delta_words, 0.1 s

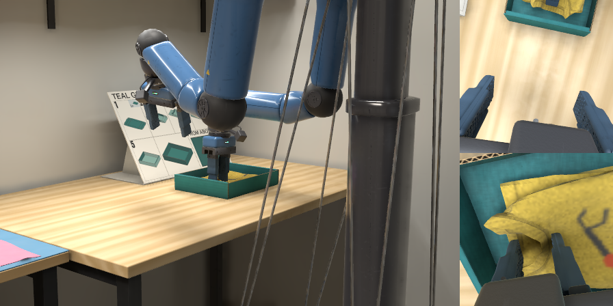R -32 382 1820, -4 100 -5, 61 6 79, 35. L -151 212 1649, 14 92 36, 81 10 -57, 94. Base. Camera 414, 0 17 99, 100 0 0

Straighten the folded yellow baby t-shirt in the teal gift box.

R left 2 up 1 near 2 tipnear 3 tipleft 2 L right 0 B500500500
